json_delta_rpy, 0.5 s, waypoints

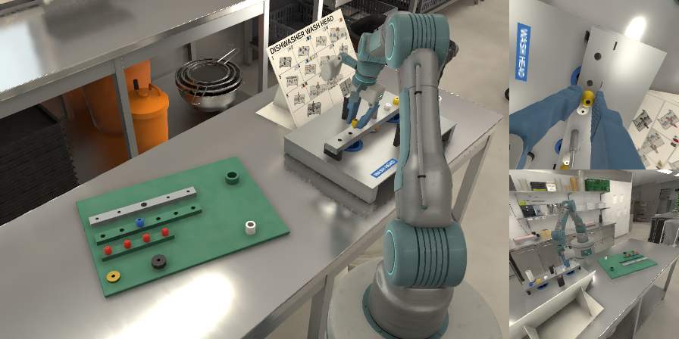R 637 -261 148, 12 5 -99, 93 33 13, 20. Base. Camera -420 552 1041, 70 -32 -64, -42 -91 1

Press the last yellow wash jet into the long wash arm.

{"arm": {"position": {"x": -2.0, "y": 9.0, "z": -1.1}, "grip": 0.00}, "base": {"forward": 0.0, "left": 0.1, "turn_left": 0.0}}
